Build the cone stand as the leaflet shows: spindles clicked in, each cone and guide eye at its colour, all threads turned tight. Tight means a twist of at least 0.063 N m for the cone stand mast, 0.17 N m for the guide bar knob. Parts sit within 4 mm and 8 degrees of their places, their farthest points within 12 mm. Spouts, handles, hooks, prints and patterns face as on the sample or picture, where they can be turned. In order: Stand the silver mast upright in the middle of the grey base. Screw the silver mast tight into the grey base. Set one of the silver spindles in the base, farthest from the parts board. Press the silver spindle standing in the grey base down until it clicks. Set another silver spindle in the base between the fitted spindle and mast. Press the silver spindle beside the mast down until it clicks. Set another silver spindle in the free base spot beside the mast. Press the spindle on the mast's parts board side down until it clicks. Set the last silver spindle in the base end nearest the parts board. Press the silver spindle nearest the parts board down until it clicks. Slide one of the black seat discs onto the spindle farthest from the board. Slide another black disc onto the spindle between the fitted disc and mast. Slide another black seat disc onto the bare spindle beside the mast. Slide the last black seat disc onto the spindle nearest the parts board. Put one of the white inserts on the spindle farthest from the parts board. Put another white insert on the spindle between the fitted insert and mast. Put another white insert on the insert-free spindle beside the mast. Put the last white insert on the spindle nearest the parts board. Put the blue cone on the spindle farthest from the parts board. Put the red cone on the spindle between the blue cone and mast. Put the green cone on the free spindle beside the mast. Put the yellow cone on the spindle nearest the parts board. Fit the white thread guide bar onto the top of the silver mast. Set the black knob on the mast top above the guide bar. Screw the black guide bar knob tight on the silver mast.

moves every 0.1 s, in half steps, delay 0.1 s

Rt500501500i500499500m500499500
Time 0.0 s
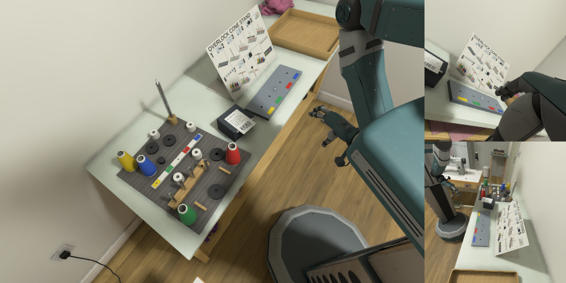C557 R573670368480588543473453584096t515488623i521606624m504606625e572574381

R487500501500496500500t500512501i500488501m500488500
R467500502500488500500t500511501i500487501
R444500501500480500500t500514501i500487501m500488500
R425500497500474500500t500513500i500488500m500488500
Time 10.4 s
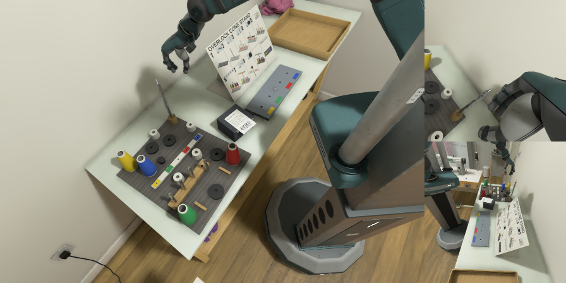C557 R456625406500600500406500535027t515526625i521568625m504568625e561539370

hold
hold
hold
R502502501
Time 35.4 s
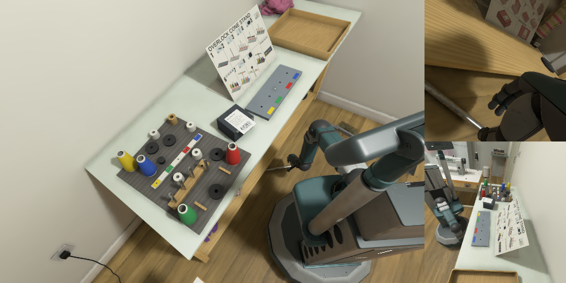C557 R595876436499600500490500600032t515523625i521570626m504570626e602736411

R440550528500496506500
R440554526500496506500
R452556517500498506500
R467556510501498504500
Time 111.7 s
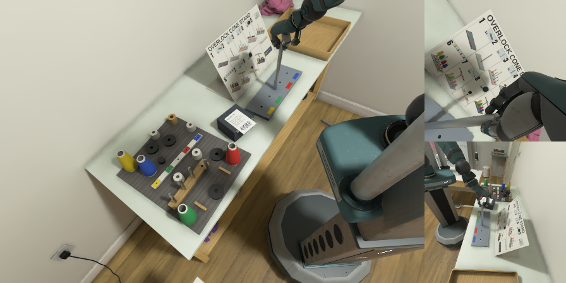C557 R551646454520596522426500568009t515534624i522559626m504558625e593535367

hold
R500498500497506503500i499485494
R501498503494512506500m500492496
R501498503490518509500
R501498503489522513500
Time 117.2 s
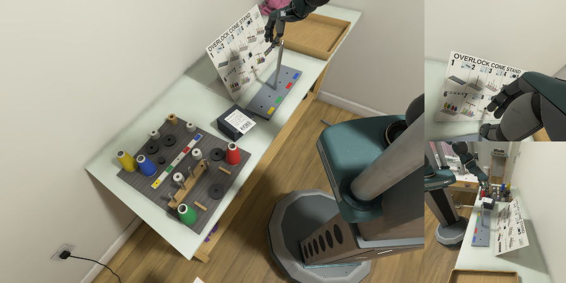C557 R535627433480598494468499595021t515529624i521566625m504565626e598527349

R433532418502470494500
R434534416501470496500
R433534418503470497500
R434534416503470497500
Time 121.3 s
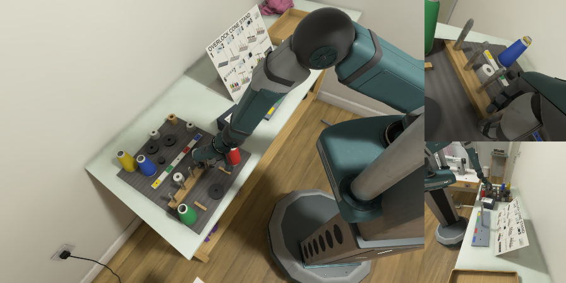C557 R470696349500600500401500516013t515532624i521561626m504560625e539565342

Ri500495500m500495500
Rt500503500i500494500m500495500
Rt500499500i500494500m500499500
Rt499500500m500499500
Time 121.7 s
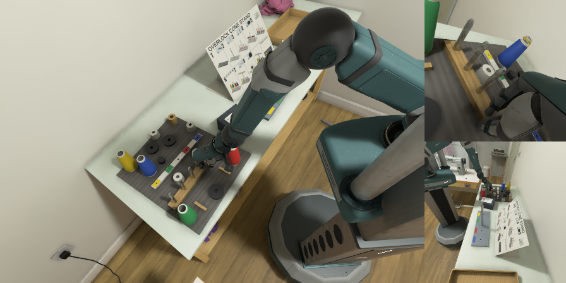C557 R470695349500600500401500516006t515534624i521556626m504555626e539565342

Rt500505499i499498499m500498499
Rt501508498i499498498
Rt501507498i500499498
hold
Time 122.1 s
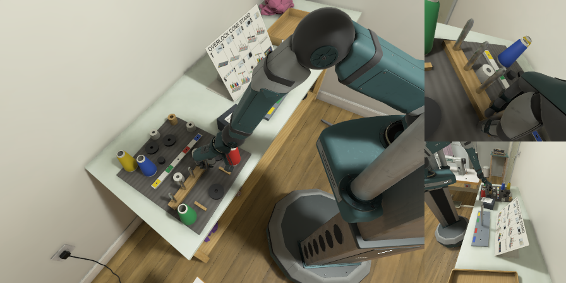C557 R470696349500600500401500516005t515535624i521555626m504555626e539565342

Rt500504499
hold
hold
R500480500
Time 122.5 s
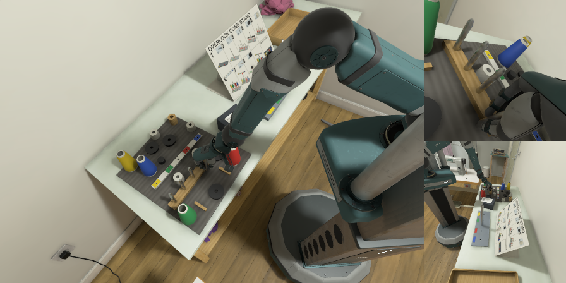C557 R470696349500600500401500516005t515535624i522555625m504555626e539565342

R501460504
R499444515500502500500
R497438528500506500500
R495438551500510500500
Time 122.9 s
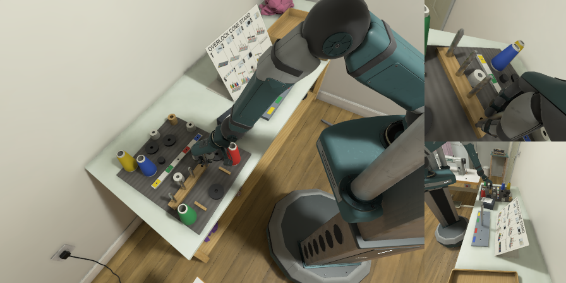C557 R470686351500600500401500517005t515535624i522555625m504555626e543559342

R493444576501512498500
R492452592501516498500
R495460602500518500500
R500468606502518501500
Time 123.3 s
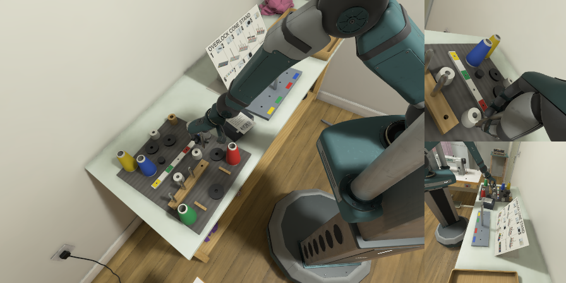C557 R468675368501600500404501527005t515535624i522555625m504555626e549553347

R502474606502516501500
R505476608503516499500t500505498m500497498
R511480610501518498500t500506498i499497499
R516480609502518501500i499496499
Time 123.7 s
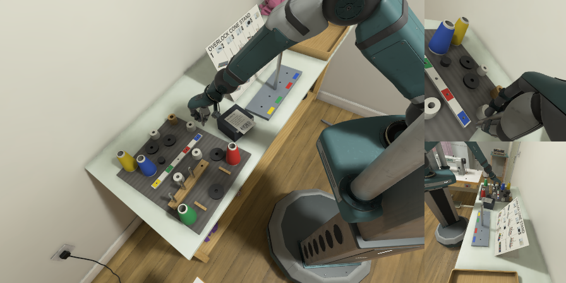C557 R469669390501600501408501540004t516535624i522555625m504555625e552553355

R521480606502516501500m501497499
R528478605503516499500
R532478604503516499500
R537478602502516501500
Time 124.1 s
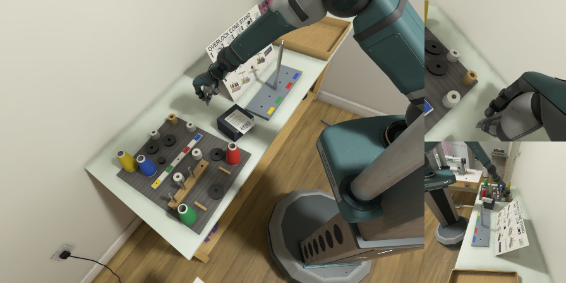C557 R473665413502600502414501551004t516536624i521555625m504555625e555554364

R544478600500518500500
R551478598501516498500
R557478593503516499500
R563478587502516501500
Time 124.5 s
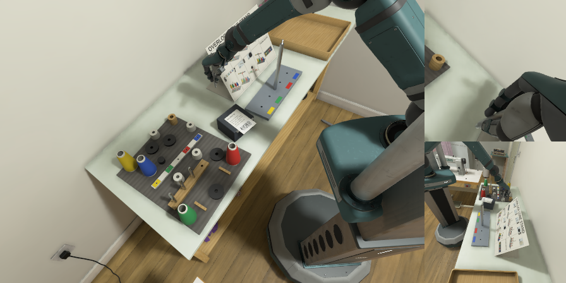C557 R483660434503600502421501561004t516536624i521555625m504555626e560555371

R569478583501516498500
R574480580501516498500
R579484578503516499500
R585486572502518501500
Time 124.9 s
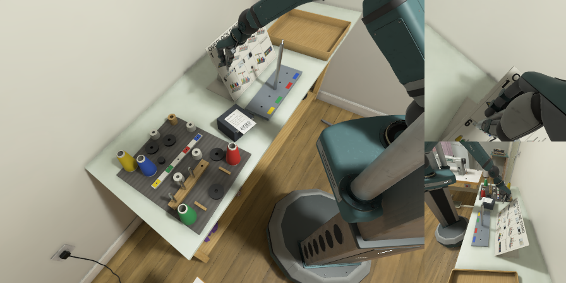C557 R498656451504600502429501571004t516536624i521555625m504555626e567554377

R589488567500518500500
R593492562501516498500
R595496556501516498500
R600502549501516498500
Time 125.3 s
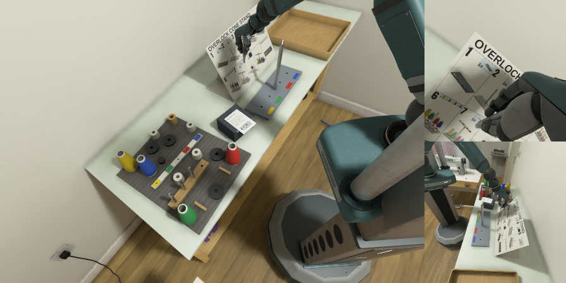C557 R516654465504600502439501579004t516536624i521555625m504555626e575552382

R601506545501518498500
R602512541501518498500
R604520536501518498500
R602528531501516498500
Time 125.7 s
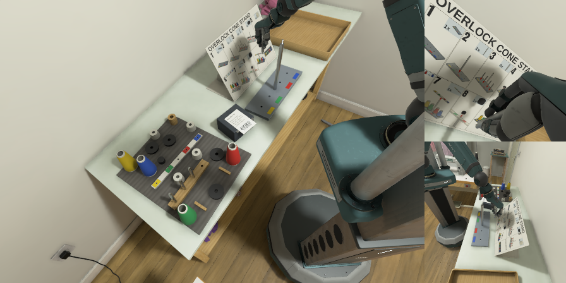C557 R538656474505600502450501587004t516536624i521555625m504555626e583551385

R601538526501516498500
R595550524501516498500
R586562519501514498500
R573574515501512498500
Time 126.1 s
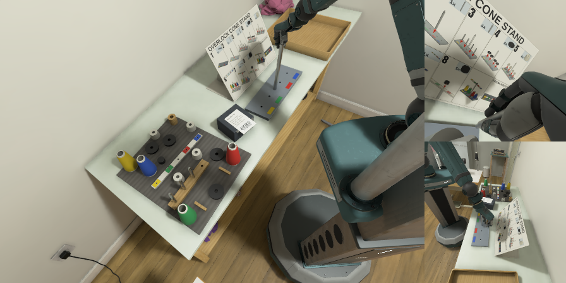C557 R558665479506600501461501592004t516536624i521555625m504555626e590553390

R559582512500510500500
R538584507500506500500
R520578503
R510560501
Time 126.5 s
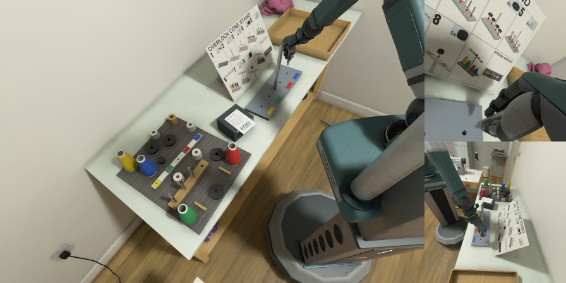C557 R569683481507600500467502594004t516536624i521555625m504555626e593562398

R504542499
R501522498502500501500
R500508500
hold
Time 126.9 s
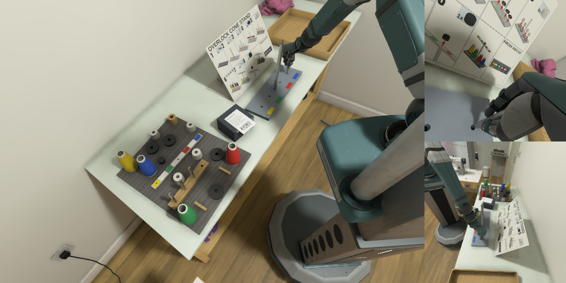C557 R569691481507600501467501594004t516536624i521555625m504555626e592568402

Ri500497499m500496498
hold
R500506500
R498512499
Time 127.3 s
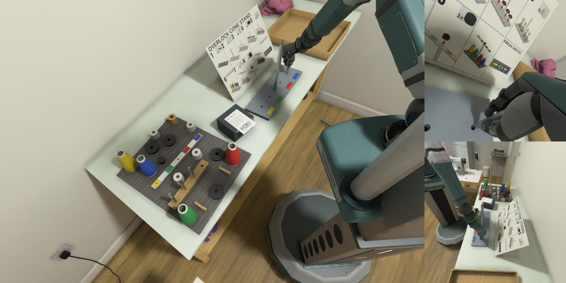C557 R569691481507600501467501594004t516536624i521555625m504555625e592569402

R498514499
R500510500
R500510500
R500510500
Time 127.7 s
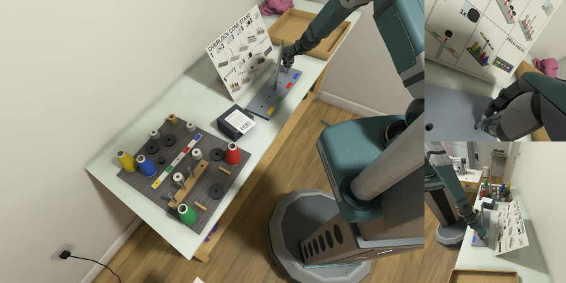C557 R569694481507600501467501594004t516536624i521555625m504555625e592570403

hold
hold
hold
R501502498500502500500
R503504499501502503500
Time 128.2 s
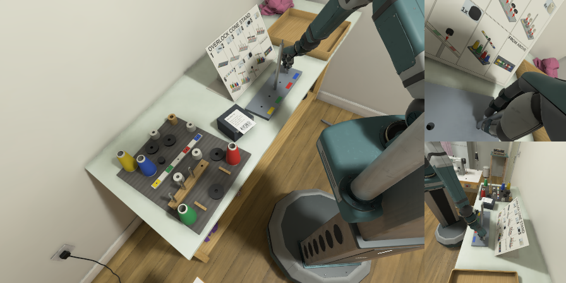C557 R569695481507600501467501594004t516536624i521555625m504555625e592571404

R503504499501504503500
R503504499503504503500
hold
R500504500501502503500t500504499i500498499
